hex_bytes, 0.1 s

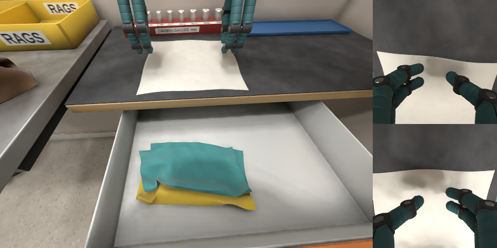R 99 137 334, 1 100 -2, 7 -2 -100, 33, tips 0 -25 145, 12 24 147, -12 24 146. L -97 132 323, 1 100 -2, -8 2 100, 33, tips 0 25 146, 12 -24 147, -12 -24 146. Base. Head -4 56. Camera 1029, 0 83 56, 100 0 0

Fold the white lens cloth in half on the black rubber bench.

81B7F88048187FC7FCBD68008008008008008008008008007DA8187FD800800800BE4800800800800800800800800800800800800800800
